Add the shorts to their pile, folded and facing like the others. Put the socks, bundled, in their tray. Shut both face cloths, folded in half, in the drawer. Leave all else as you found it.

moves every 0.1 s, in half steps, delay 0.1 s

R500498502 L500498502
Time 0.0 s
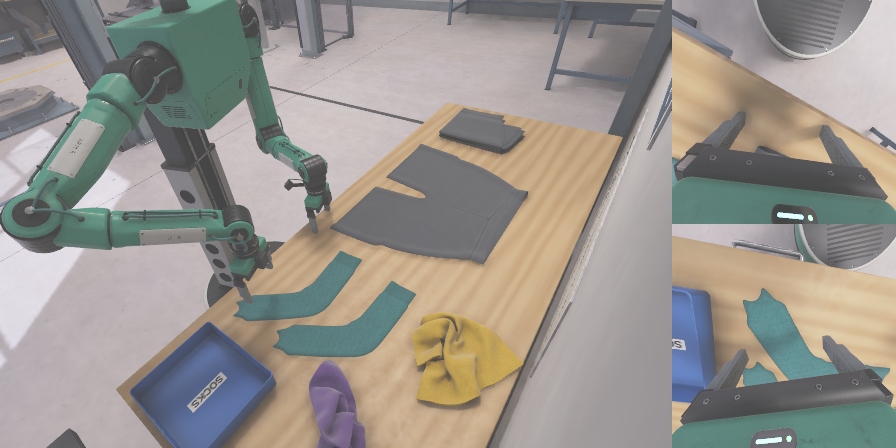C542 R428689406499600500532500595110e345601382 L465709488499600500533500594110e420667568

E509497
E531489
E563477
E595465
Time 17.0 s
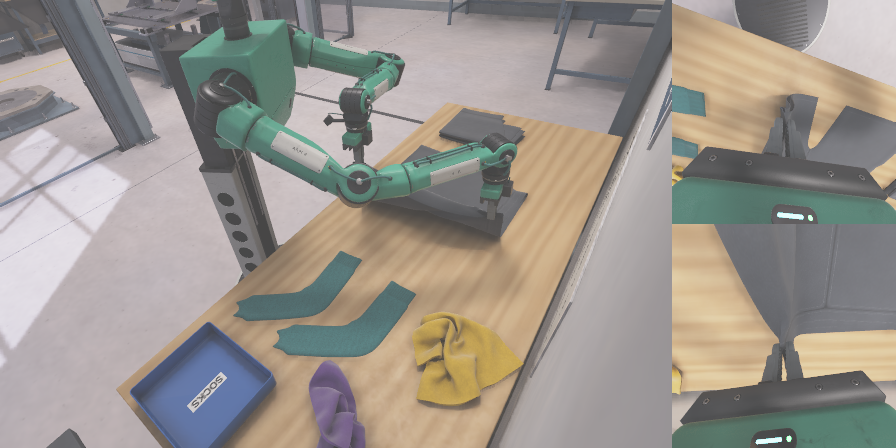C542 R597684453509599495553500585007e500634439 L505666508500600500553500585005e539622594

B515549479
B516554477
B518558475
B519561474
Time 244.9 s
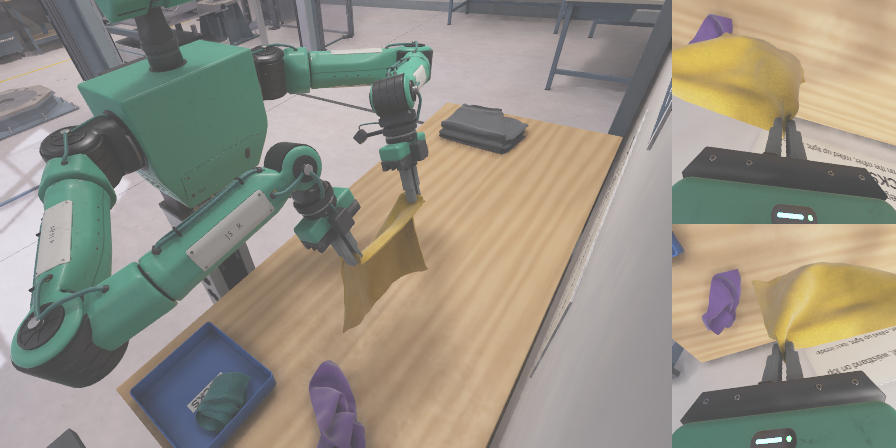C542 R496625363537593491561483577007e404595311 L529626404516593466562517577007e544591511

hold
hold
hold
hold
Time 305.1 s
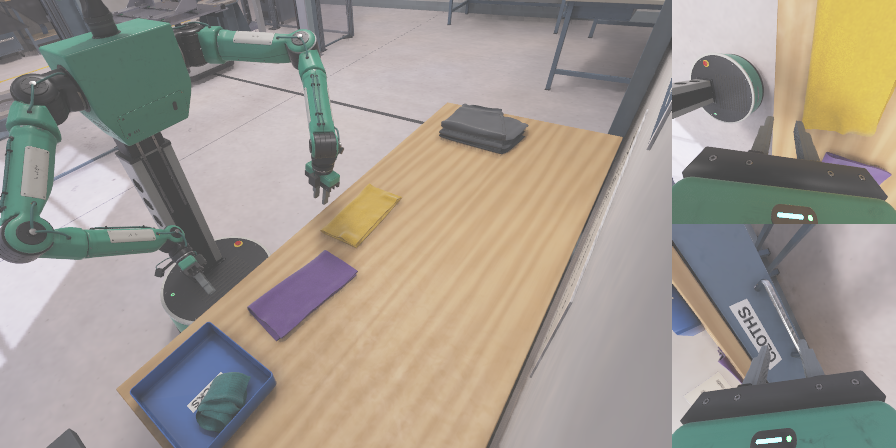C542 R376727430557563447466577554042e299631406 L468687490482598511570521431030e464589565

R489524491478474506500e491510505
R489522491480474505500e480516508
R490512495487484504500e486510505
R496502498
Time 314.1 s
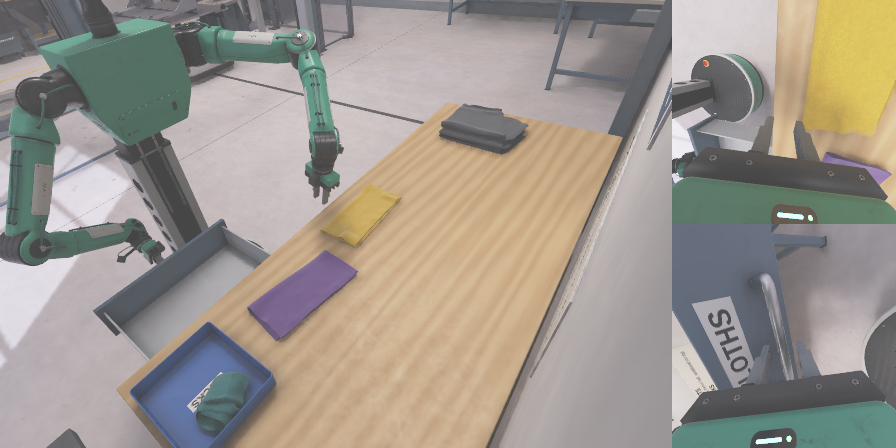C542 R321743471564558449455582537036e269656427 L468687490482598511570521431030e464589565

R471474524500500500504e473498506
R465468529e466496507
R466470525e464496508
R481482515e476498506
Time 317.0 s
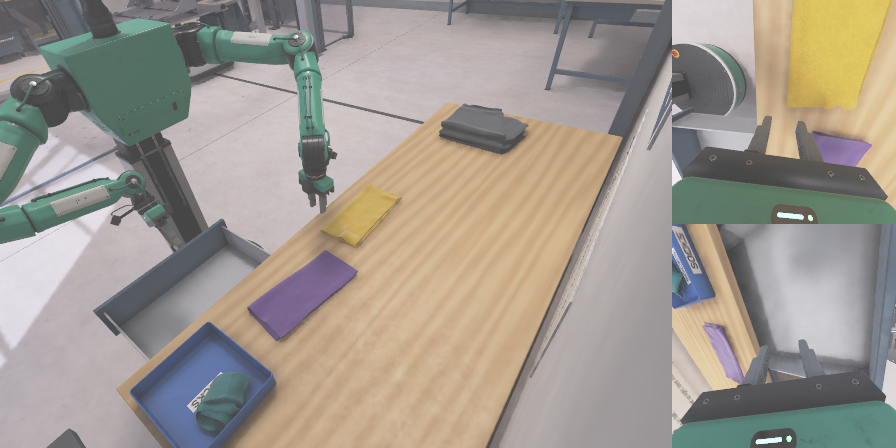C542 R363686444537588470434548559043e276617399 L466686474494600500571504430036e462589558

R575498451508500506500e544482489 L492502467493498493500
R573500453507500507500e546490494 L492502467493500493500
R572500451507502507500e550490495 L493502466493500493500
R573500453508502506500 L492504467493500493500
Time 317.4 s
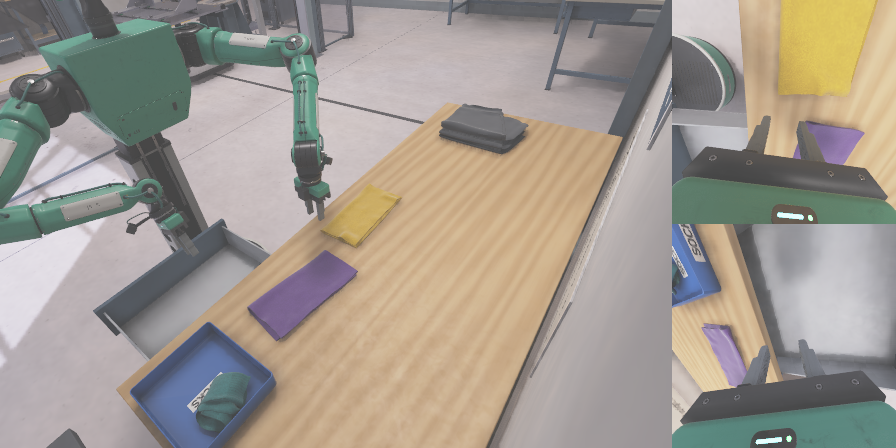C542 R380687433532591475433540562043e287614397 L465687466499600495572497430039e460589552

R575500451507500507500 L492504467493500493500
R572500451507500507500 L492502467492500491503
R572502451508502506500 L492502467492500491500e487502474
R572502454508502506500 L492504467493500493500e485504468
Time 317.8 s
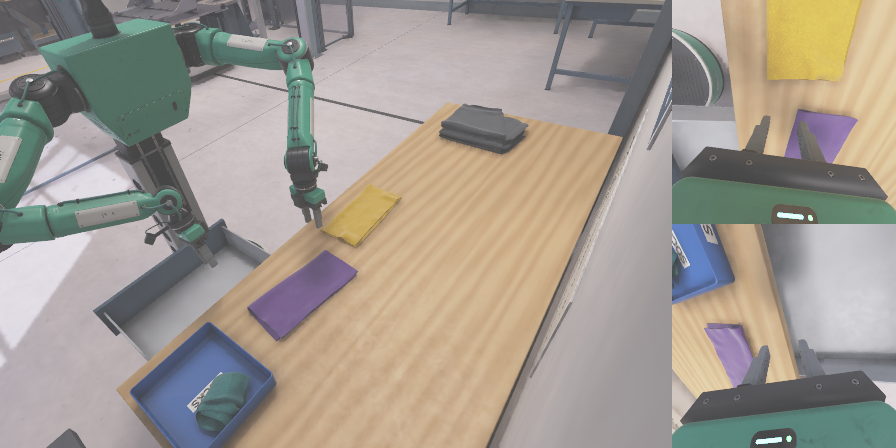C542 R394688423527594480431533564043e298612398 L463688460505599490571490431042e458590547

R569502457507500507500 L493504469493498493500
R564506458507500507500 L493508471493500493500
R561508460505502506500 L496510474495500494500
R557512462504502504500 L494512476496500496500
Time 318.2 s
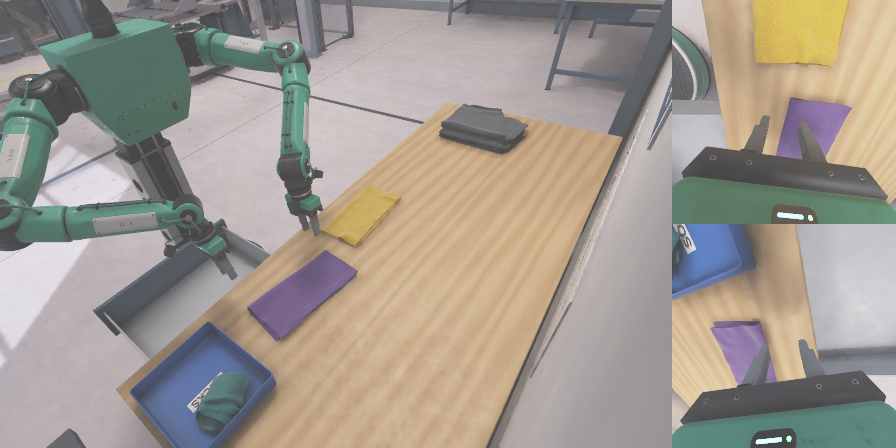C542 R409689412521597485430525567043e311613400 L462690452510598486571483432042e455591542

R551516464504500504500 L495512477497500497500
R545516470504500504500e559502520 L495514480497500497500
R528510483e540504515 L496510490
Re514504506 L499502499
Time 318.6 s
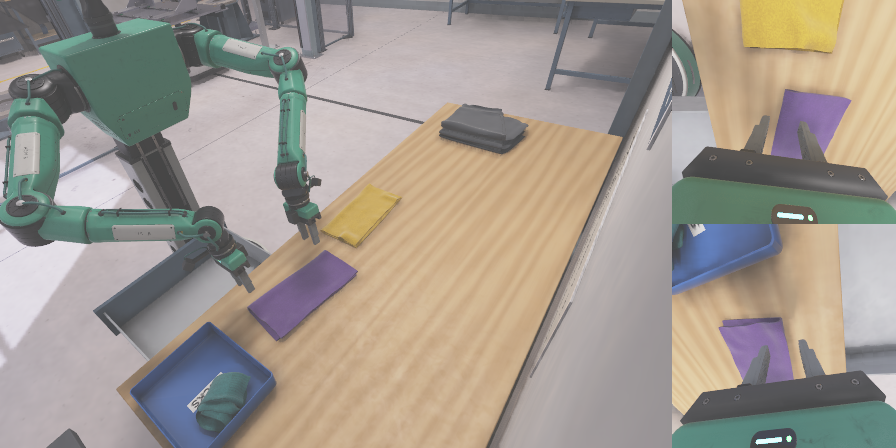C542 R420693405517598489429520568043e321614404 L461694447512598484571480432042e452595538

hold
hold
hold
hold
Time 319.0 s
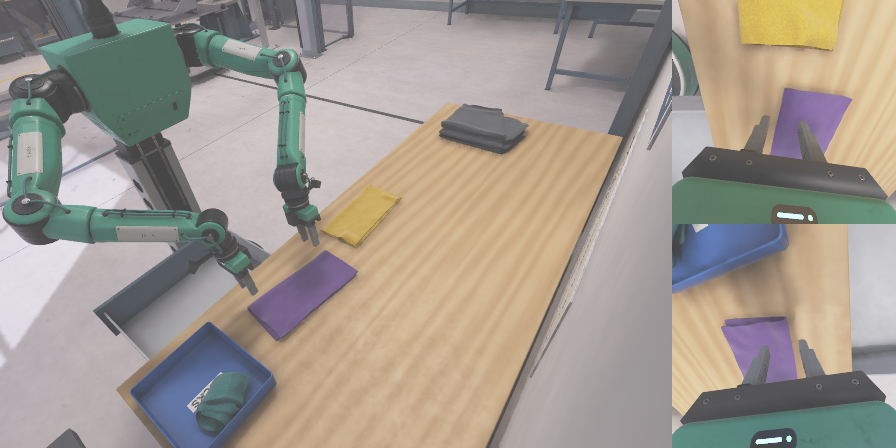C542 R421693404518598488429521568043e321614404 L461694447513598484570480432042e452594538

L500498503
L501498504
hold
hold
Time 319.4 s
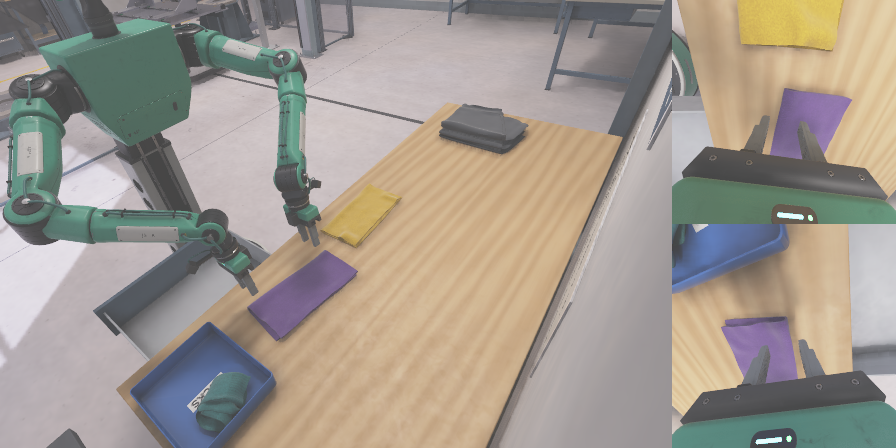C542 R421693404518598488429521568043e321614404 L462694447512598484570480432042e452595538

hold
R503514500503502503497 L503514503501500501500
R506528497505502506500 L507528502504500504497
R506534497505500506500 L510534502507500507500
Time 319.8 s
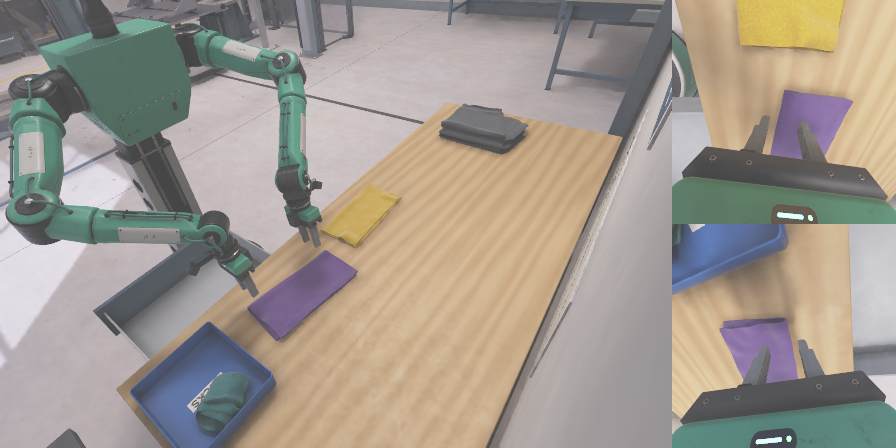C542 R422697404515599491429517569040e323615405 L463698447510598486571483432039e451598537

R504534496505500506500 L508534503507500507500
R504532499505500506500 L507534502505500506500
R504530499505500506500 L507532502505502506500e473534476
R501526501504500504500 L504524504
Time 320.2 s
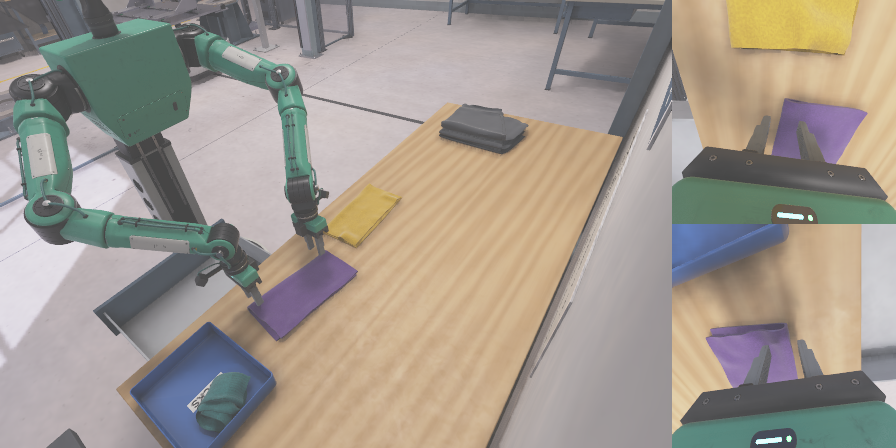C542 R423704403510599495429511569040e328619409 L465705447505599490571489431039e447605533

R499518501503500503497 L501516501501500501500
R499514501501500501497 L499516501501500501500
R499512501 L497514503501500501500
R499508501 L498508504
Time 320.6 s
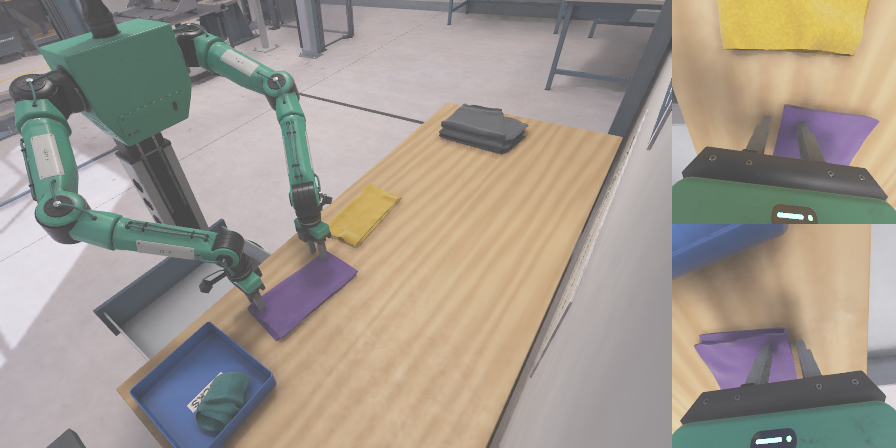C542 R423708403509600496429509569037e330621411 L465709447504600491571491430039e445609532

hold
hold
R499502501 L499502501500500500496
R501504501500500500494 L500504500500500500492
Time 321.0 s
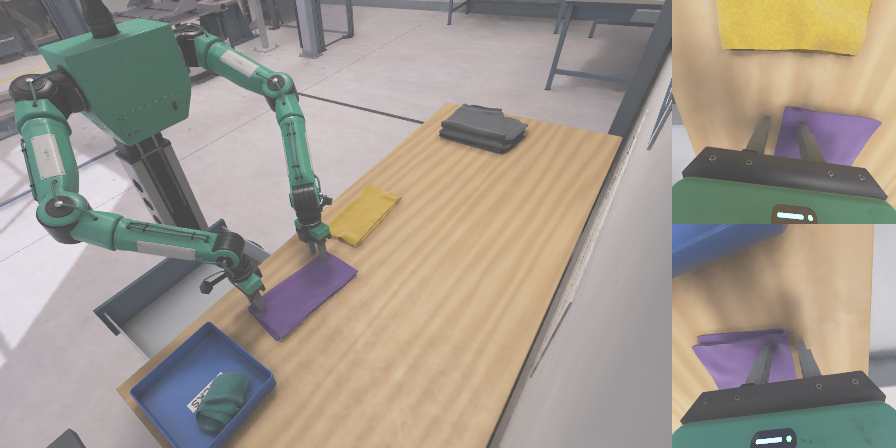C542 R423709403509600496429509569036e330622411 L465710446504600491571491430032e444609532

hold
R500502500501500501496 L501502501501500501496
R501502499
R501502499500500500496 L500502500500500500496
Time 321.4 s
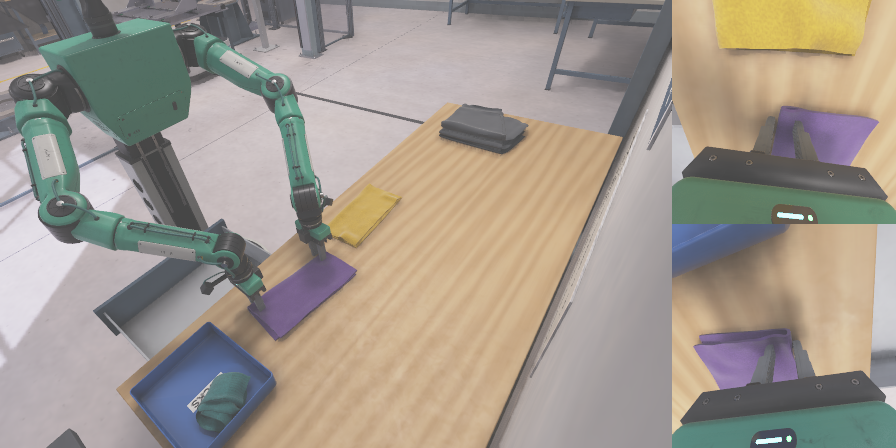C542 R423709402509600497429509569027e331622411 L465709446504600491571491430027e444610531

R501502499 L501502499
R500502500500500500496 L503504500500500500495
R503502500 L503504500
R503504500501500501495 L503502500500500500495
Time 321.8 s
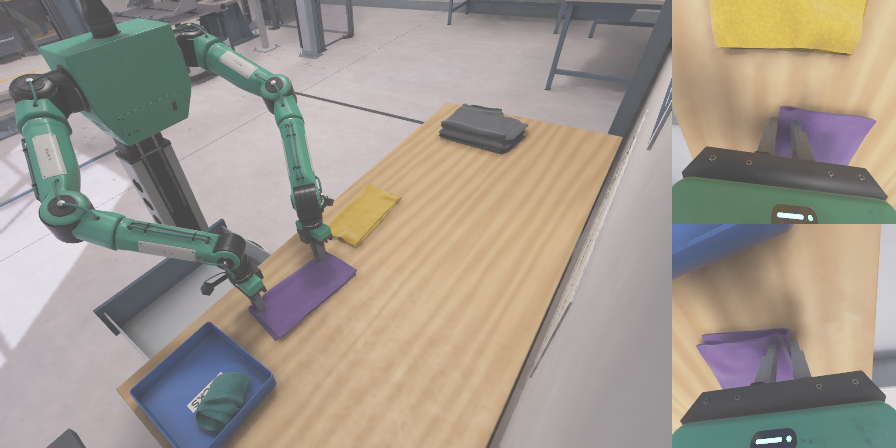C542 R424709402509599496429509569020e331622412 L466709446504600491571491430020e443610530

R503502500
R501502499500500500494 L503504500500500500493
R503504497 L504504499
R503504497500500500496 L503504497501500501495
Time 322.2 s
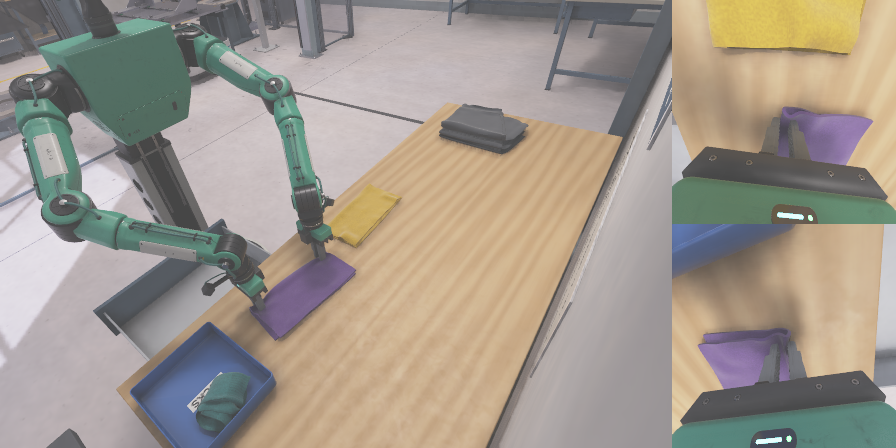C542 R424709401509600497429509569013e332622412 L467709445504600491571491430014e443611530

hold
R500504497 L501504501
R500504497500500500495 L501504501500500500494
R500502500500500500495 L501504501500500500494
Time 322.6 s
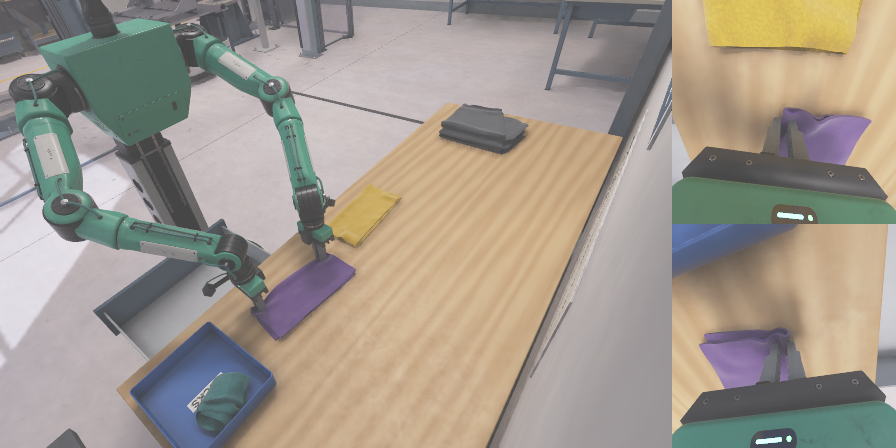C542 R425708401509600497429509569008e333622412 L467709445503600491571492430008e442611529

hold
hold
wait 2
R499496499497500500500 L499496501497500497500
R499486499496502498500 L500486500496500496500
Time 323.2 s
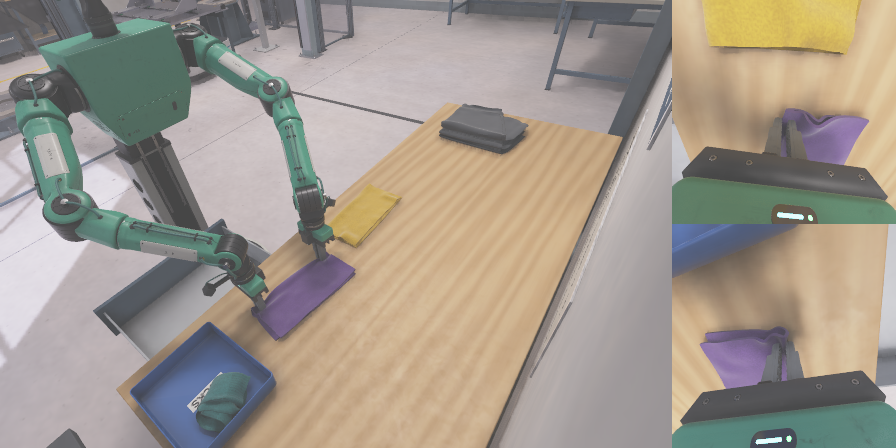C542 R425708401509599496429510569007e332621412 L467709444504599491571490430006e442610529

R497482500496502496500 L501480501496500496500
R499478501496500496490 L500478503496500496500
R500474503496500496500 L497474503496500496500
R500474503496500496500e499484493 L497474503496500496500
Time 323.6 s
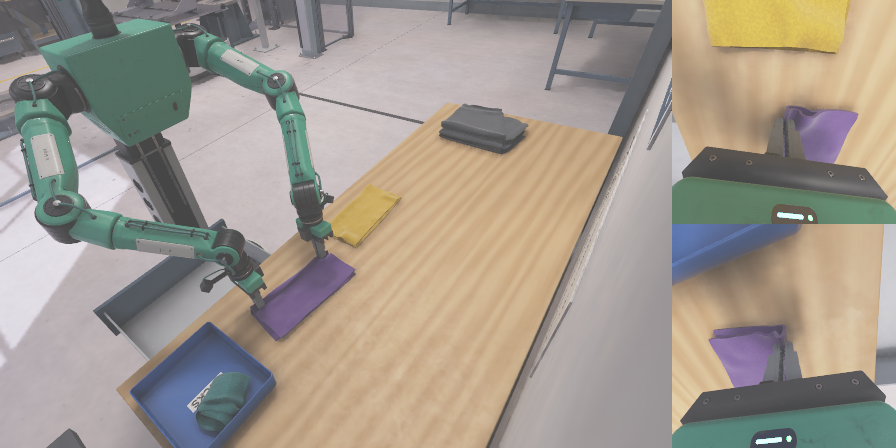C542 R425704400512599493429514569005e330620410 L467705444508599488571486431004e446606532

R499476501496500496500 L500476503496500496490
R501478501496500496500 L501478501497500497500e503484500
R501486501 L499486501497500500500
L499494501
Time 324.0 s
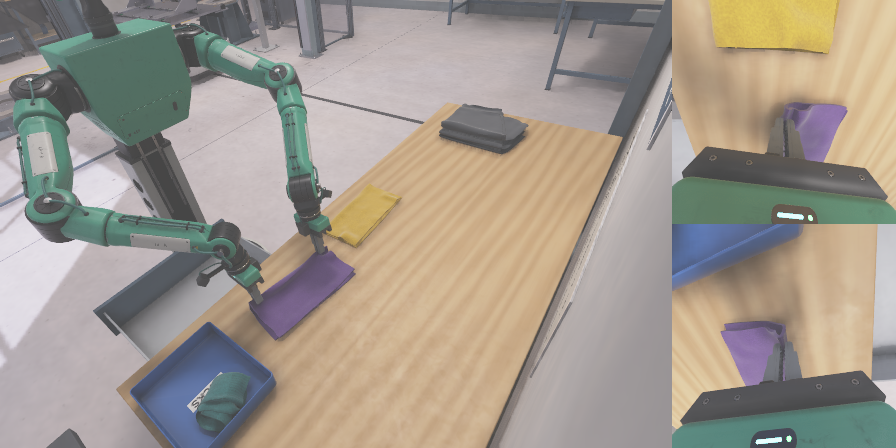C542 R426700401515598491430517569005e328617408 L467701444509599486570483431004e448602534

hold
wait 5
L497496503
L497496503499500499500
hold
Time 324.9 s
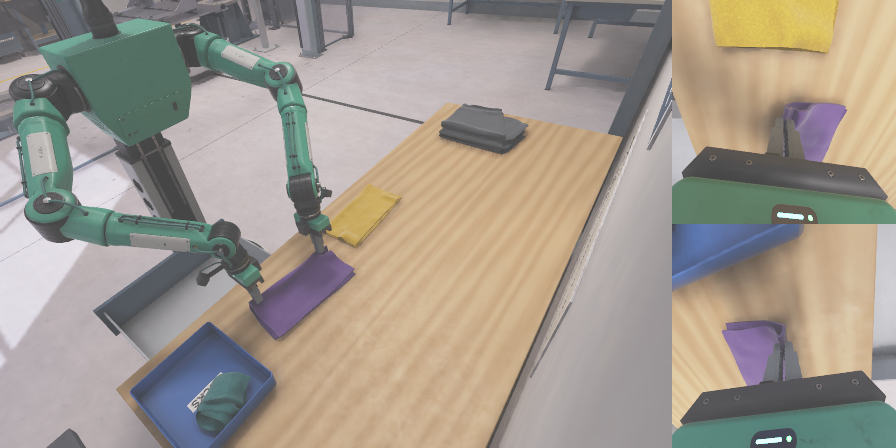C542 R426700400515598491430517569005e328617408 L467701444509598485571483431004e448602534

hold
hold
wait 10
R501474499497498497500 L501476499499498499500
R506452495496498496500 L503452497496498496500
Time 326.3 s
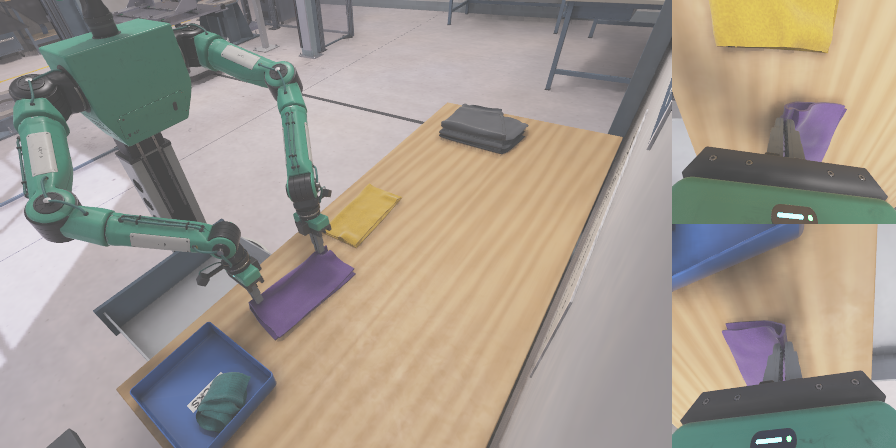C542 R426698400516598490430518569005e327616407 L467699444510598485571482432004e449601534

R507444493496498496500 L506442497496498496500
R507446496496500496500 L504446499496498496500
R506444497496500496500 L501446499496500496500e507466502
R501446499494498497500 L499446501496500496500
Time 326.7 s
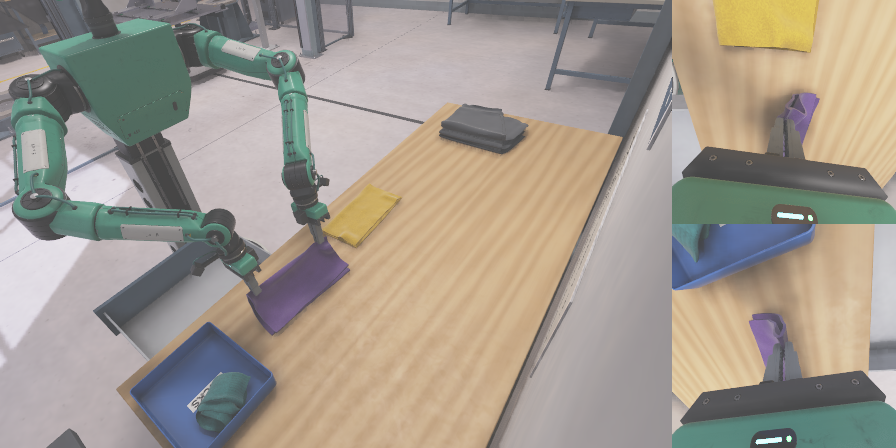C542 R428686399519597487430522568005e326611405 L469687443514597482571477433004e452592537

R499446501493496495500 L494446503495498494500
R494446503493496493500e485472487 L490446507495496494500
R490448504493498493500e482474486 L487448509493496493500
R485450508495498494500 L483450510493498493500
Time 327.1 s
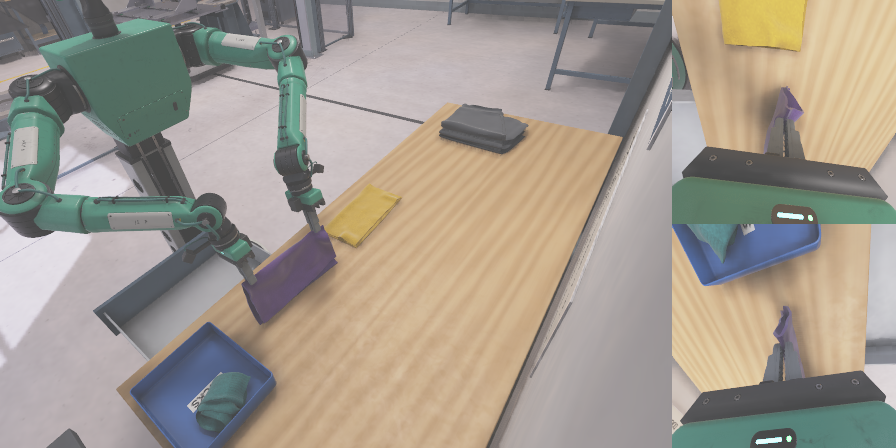C542 R426674399524596483429529565005e322605401 L466674444520595477571470436004e454583540

R480456508493498493500 L475456512495498494500
R474460507493496493500 L468462513495496494500
R464470511495496494500 L460470512495496494500e500468506
R456478511496498496500 L453478513496498496500e497472500
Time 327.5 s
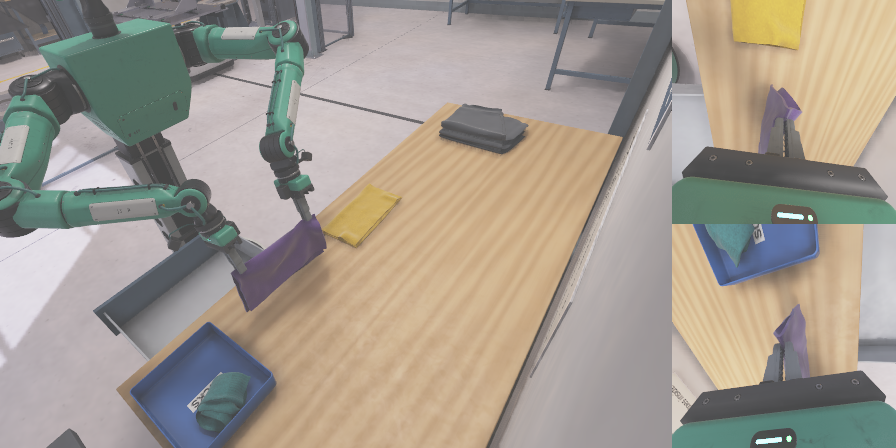C542 R421667400529594479430535562005e313602398 L460668446524594474571465439004e456575543

R447486510497498497500 L446484514496498496500e496480496
R444490510496498496500 L440490514496498496500e495488491
R441494513496498496500 L437494514497498497500e493490490
R440496511496498496500 L437494514497498497500e492490488
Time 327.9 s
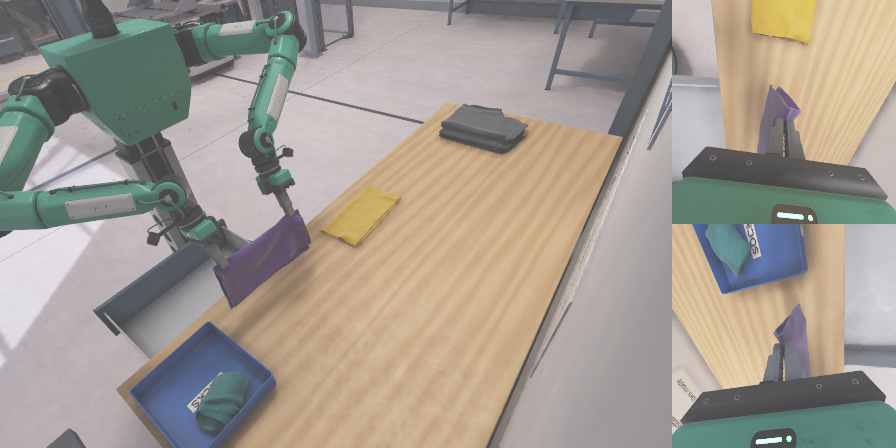C542 R409664402532592477430539560005e301601395 L448665448527592472571461441004e455570543

R440496511497498497500 L437496514496498496500e490492483
R440496511497498497500 L437498514496498496500
R441500510496498496500 L439500510496498496500
R442504507496498496500 L439504507
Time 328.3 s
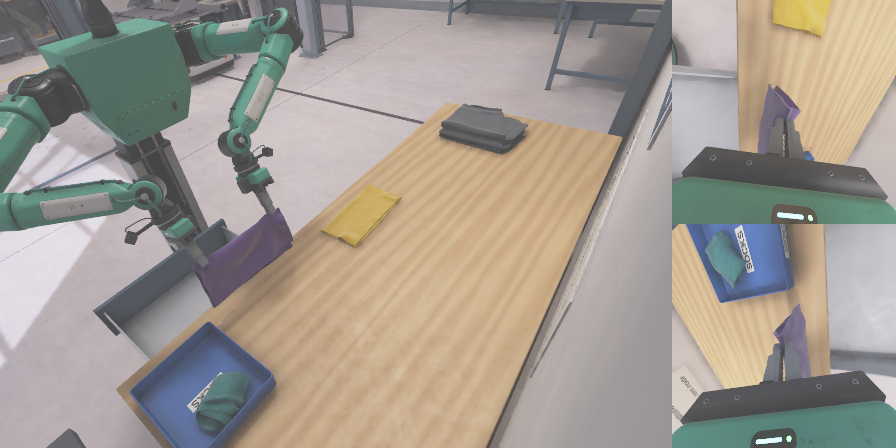C542 R396664404535590476430543558005e287600394 L434665450531590470570457443004e453568539

R443510503496500496500 L440510506497500497500
R446514500497500497500 L443516503496500496500
R448520499497498497500 L446522500496498496500e478514464
R448524496496498496500 L446524497497498497500
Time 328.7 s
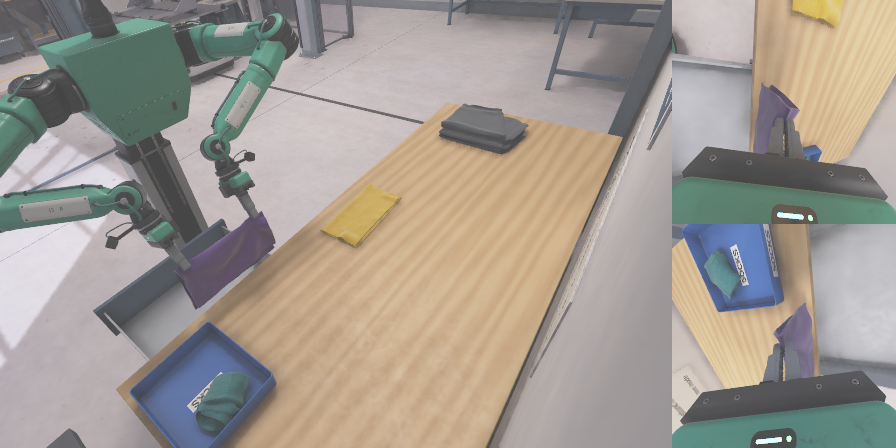C542 R382669404538589474431546556005e274600395 L420670450534589468569454444004e449570532

R448524496496500496500 L446524495497500497500
R449526495497500497500 L449526495496500496500
R456530494497500497500 L455530495496500496500
R464532493496500496500 L462532494497500497500
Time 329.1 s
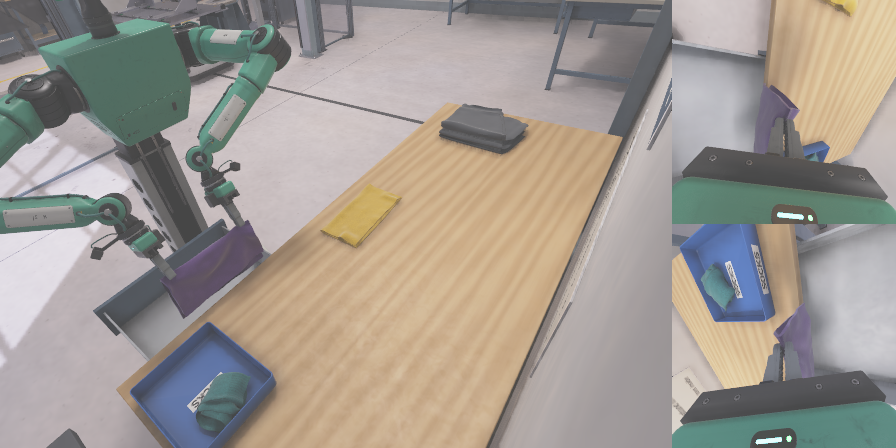C542 R372675402540587472432549555005e263601397 L410675449536587467568451445004e443576525

R472536493 L472536493497500497500
R479538492497500497500e490504504 L479540492497500497500
R486542491497500497500 L486542491497500497500
R492542488497500497500 L491544490497500497500e478534479
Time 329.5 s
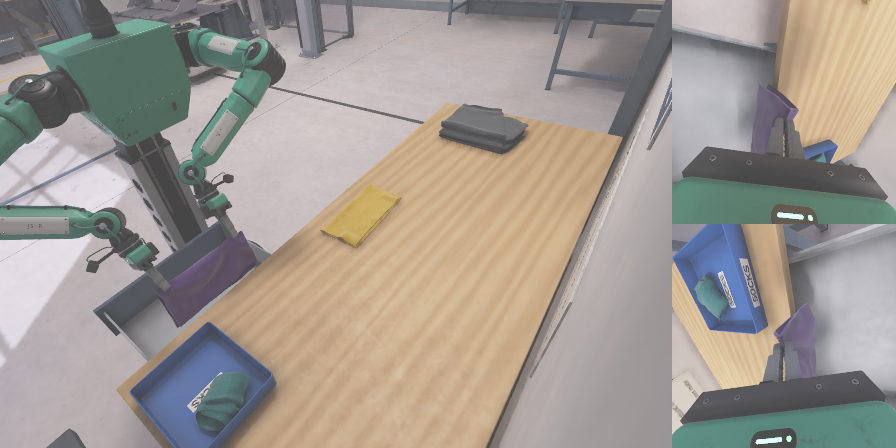C542 R368684400542586471434551554005e260602398 L405684446538586466567449446004e439584520

R493546490 L493546490496500498500
R493542490497500497500 L495544491
R497526497 L496526496499500499500
hold
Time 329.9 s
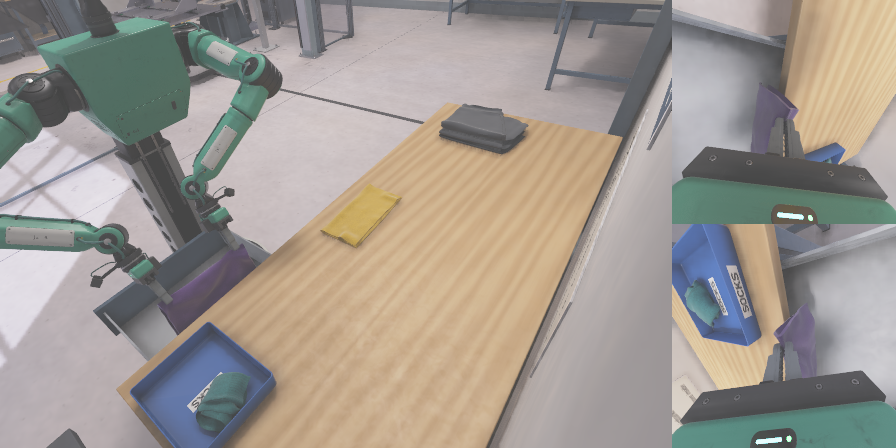C542 R367693397544585470434553554005e260605399 L404693444539585464566447447004e436591517

R500496503
hold
hold
hold
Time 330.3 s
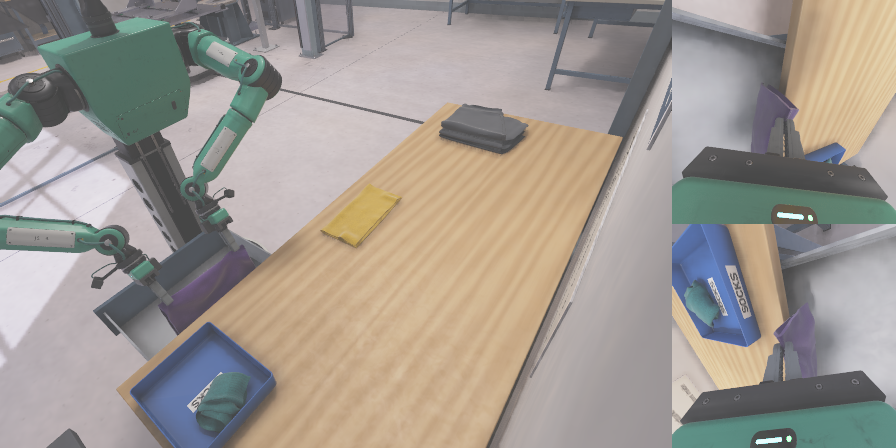C542 R367692397544585470434553554005e260605399 L404693444539585464566447447004e436591517

L501498501
L503498503
hold
hold
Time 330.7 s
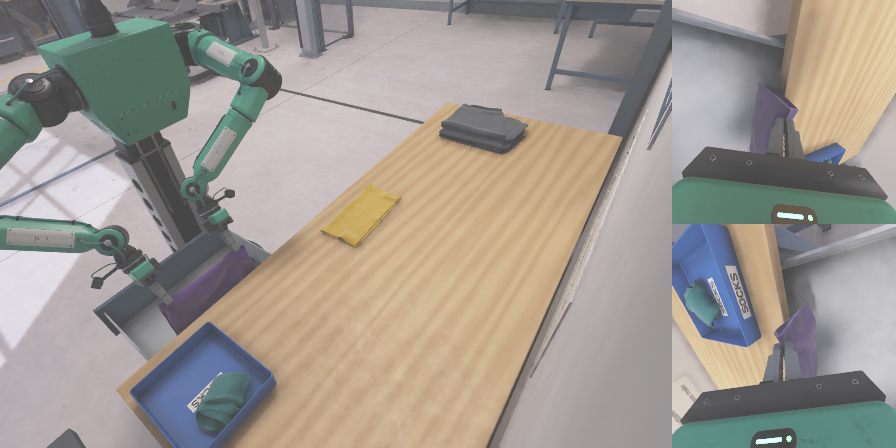C542 R367692397544585470434553554005e260605399 L404693444539585464566447447004e436591517

hold
hold
hold
hold
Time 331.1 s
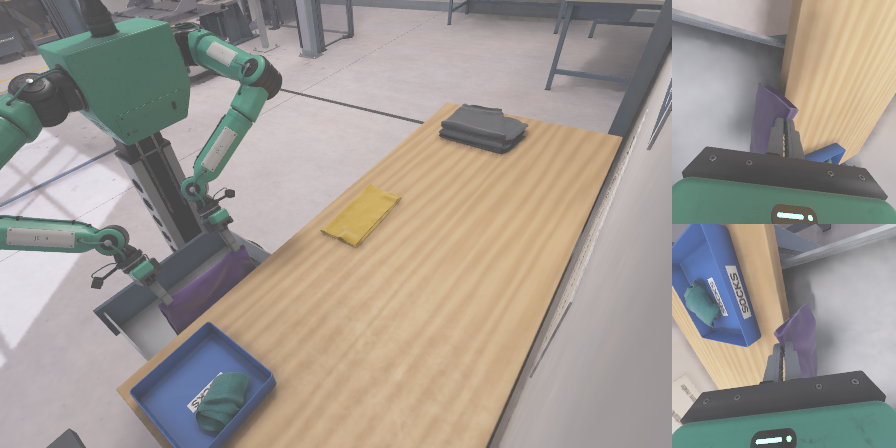C542 R367692397544585470434553554005e260605399 L404693444539585464566447447004e436591517

R504514502 L501514501
R507530499 L504530499
R506536497 L507536496e497540503
R506534497 L506536497e501552510
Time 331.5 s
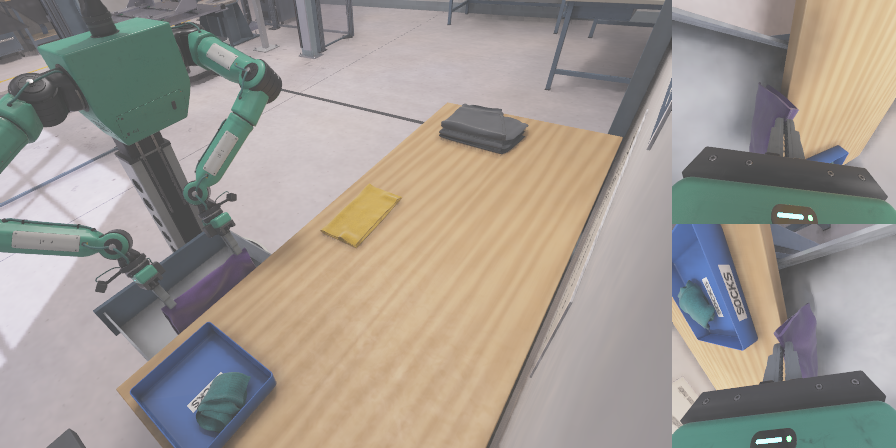C542 R368698397544585470434553554005e262608399 L405699443539585464566447447004e435596517

R503534500 L503534500e498550510
R498534504 L498534504e491536502
R491536508500500500500 L491538508500500500500e489532499
R484538515500500503500 L484538515501500501500e489532499
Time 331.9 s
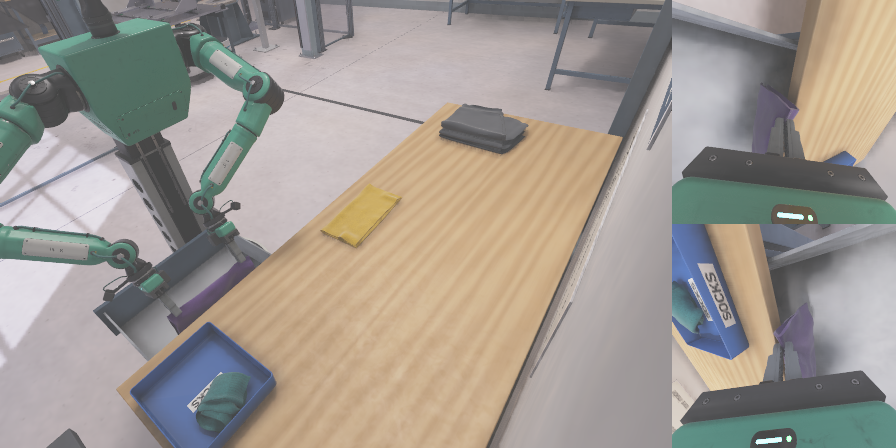C542 R367707397543585470434553554005e265612400 L405707443539585465566448446004e434605518

R479538519501500504500 L481538517503500503500e490530501
R476536522504500504500 L478538520501500504500e493538507
R476534522504500504500 L475534523503500506500e498550518
R475532523505500506500 L476532524505500506500e496544517
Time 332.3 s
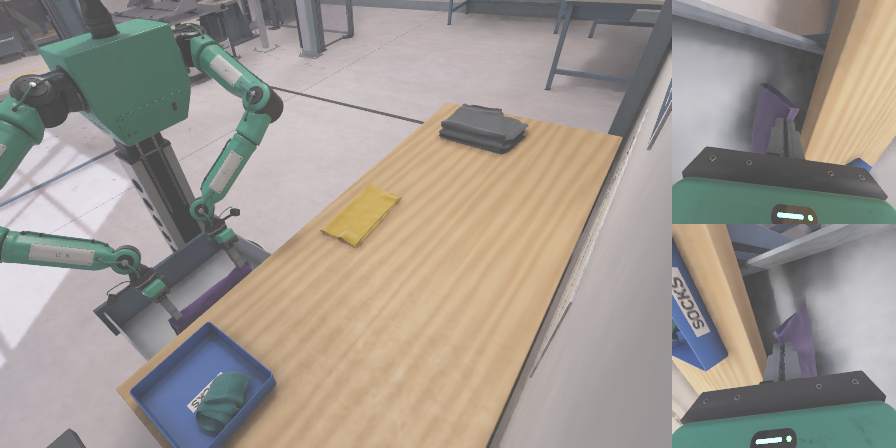C542 R362716402540587473432548555005e264615401 L399717448535588467568452445004e433613520

R473530524505500506500 L476532524505500506500
R475530523504500507500 L472530523504500507500
R473530524505500509500 L472528523505500509500
R473530524507500507500 L473530524507500507500
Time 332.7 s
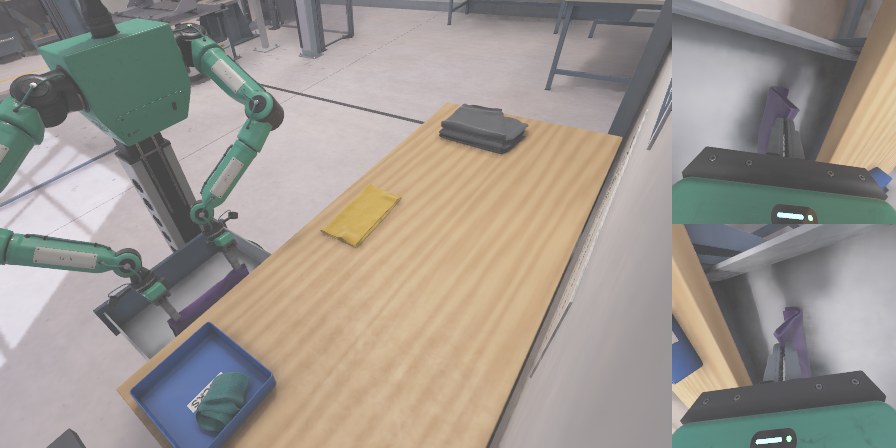C542 R357722406536590476430543557005e264617402 L394723452531590470570457443004e431619522

R475528523507500507500 L475530523507500507500
R475528523505500509500 L475528523507500507500
R476526522504500507500 L478526520505500506500
R479524519504500507500 L479524519505498506500
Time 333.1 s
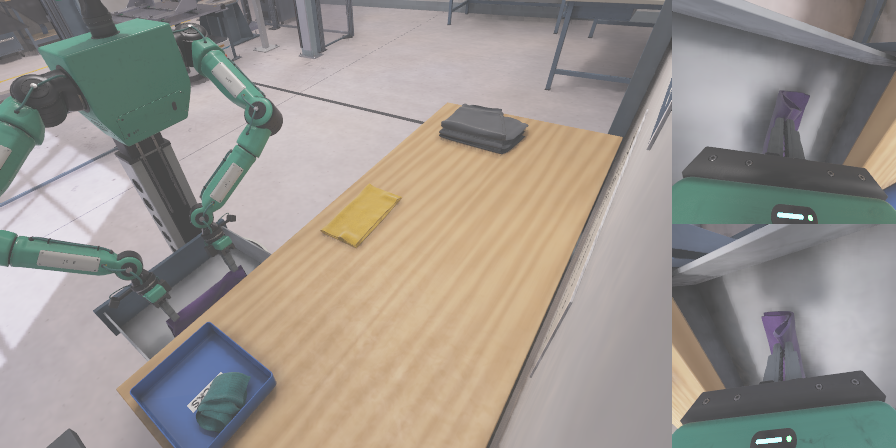C542 R351729410531593480428537559005e264619402 L389730456527593475572463441003e429624523

R481524517504500507500 L479524519507498505500e486514496
R481524517502500509500 L481522517507500505500e487512495
R481522517502502509500 L481522517507500505500e487514498
R482522519504502507500 L481524517507500505500
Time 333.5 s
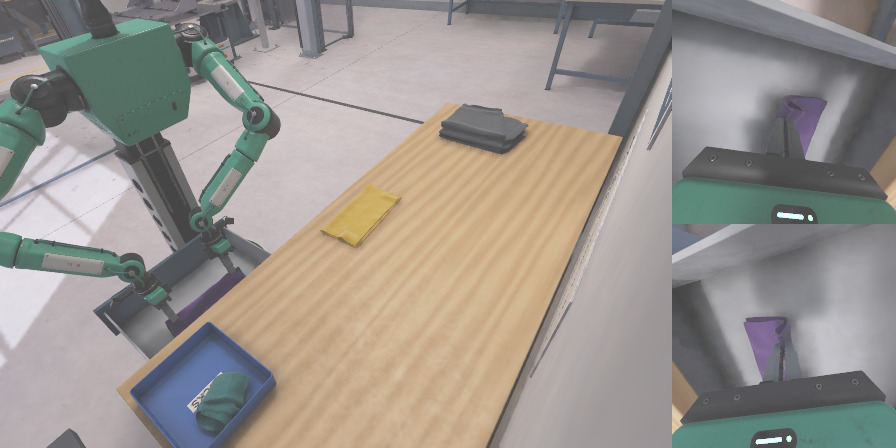C542 R347735414525595482426531560005e266622403 L384735460523595480574469440003e427628522

R482522519504500507500 L481524517505500506500
R482520516502500509500 L482520516505498506500e491526511
R488512511503500506500 L491512511e494522511
L497502506501500501500
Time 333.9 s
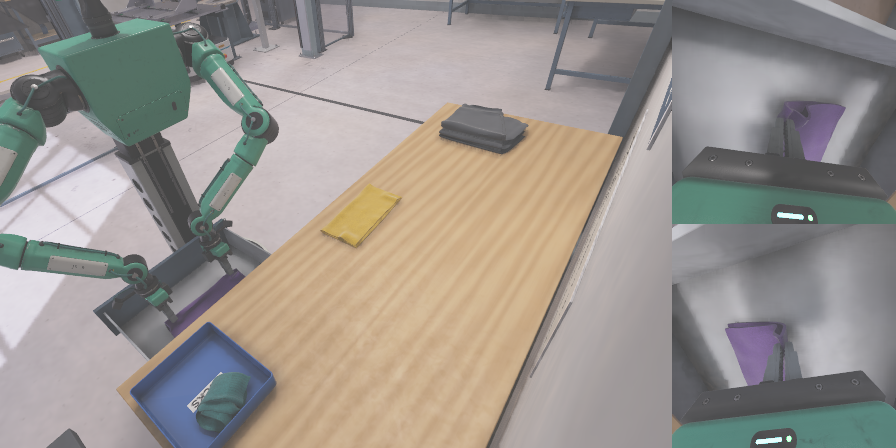C542 R344739416520597484425526561005e267624404 L381740463520597484576474440003e425632524

hold
hold
R490498509508500512500 L492500510509500510500
R481498517516500521500 L482500516517500522500
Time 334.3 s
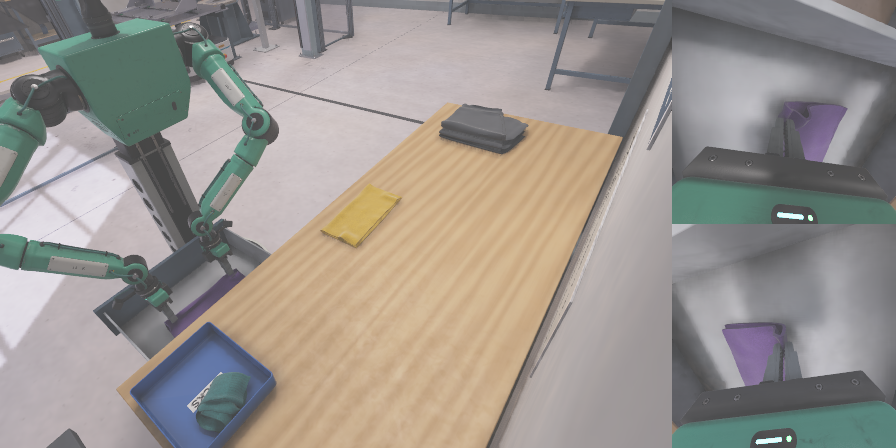C542 R342739418515598488424519562005e268623403 L380740464515598488577481439003e425632525

R481498520520500525500e532486487 L478500520520500525500
R478500520521500527500e535488488 L478498520520500525500
R475498520520500525500e530492492 L476498522520500525500
R473496524520500525500 L475498523520500525500
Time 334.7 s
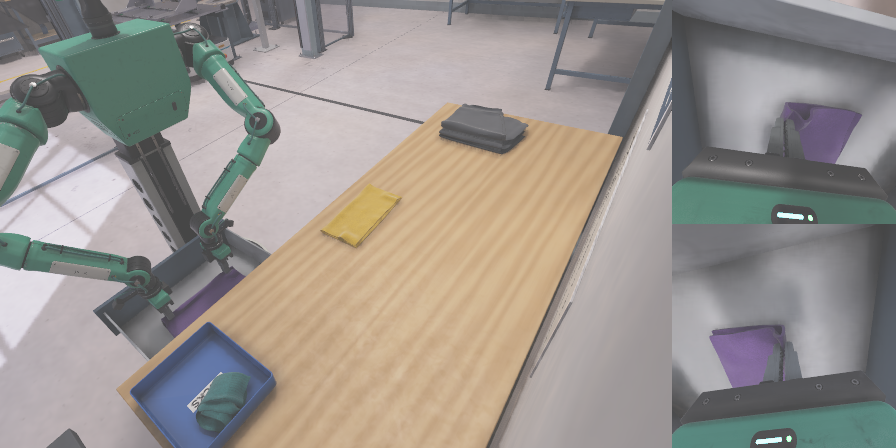C542 R338739421499600501422498563005e273620401 L375740468498600502578503437003e426634526

R470498527521500527500 L470498527520500525500
R467498530521500527500 L466498531520500528500
R464498532520500528500 L463498531520500528500
R464498532521500527500 L464498532520500525500
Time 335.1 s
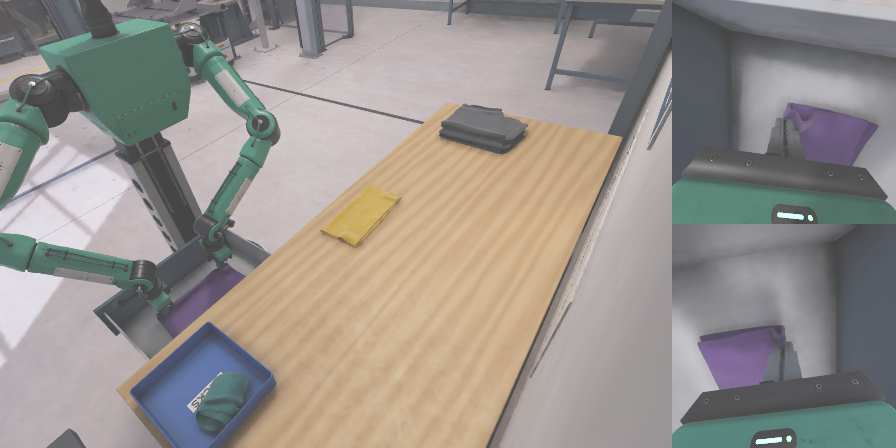C542 R331739427479596517425473561005e278621401 L368740473478596517575527440003e425638529

R466498528515500519500 L469500528516500518500e488516505
R471498524508500512500 L473500524509500510500e491510502
R473500524507500507500 L473500524505500506500e494510503
R475500523505500506500 L475500523504500507500e494510505
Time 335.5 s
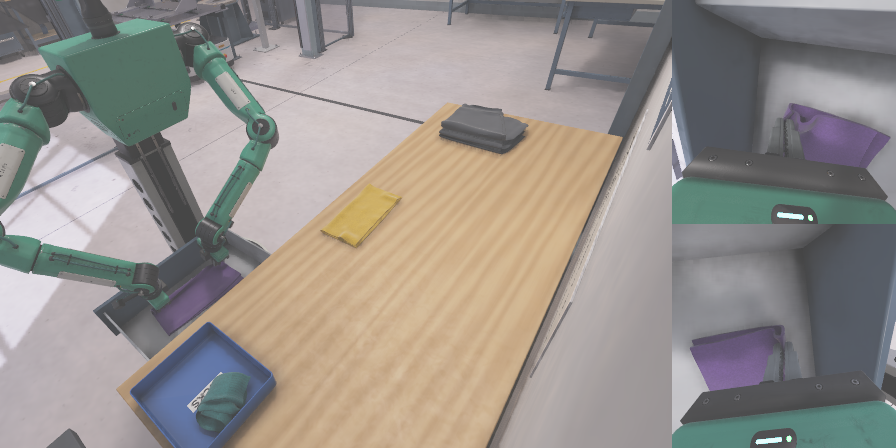C542 R324739432469592526429460558005e278623401 L361740479469592525572540443003e424641531

R476500522504500507500 L476500522504500507500
R476500522505500506500 L476500522505500506500
R476500522505500506500 L475502523505500506500
R478500520505500506500 L478500520505500506500
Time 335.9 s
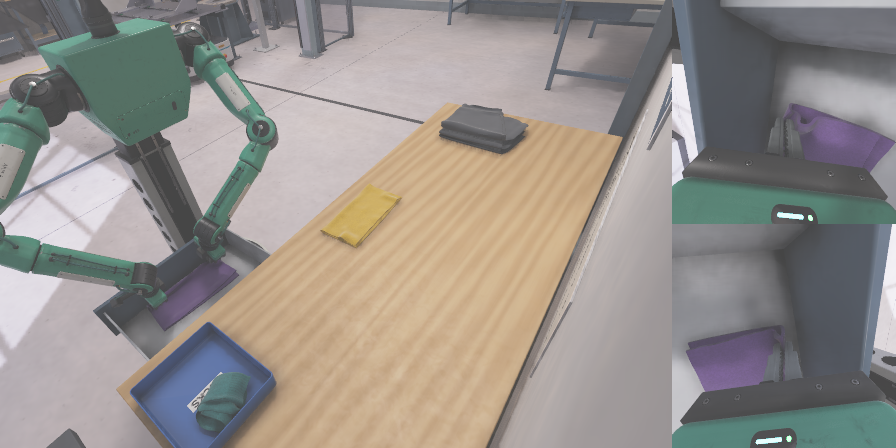C542 R319740437465589529431455556005e277623402 L356740483465589528570545444003e422643532

R487498512 L488498514
R496498504
hold
L499500501
R500498503499500501510 L499500501499500501510
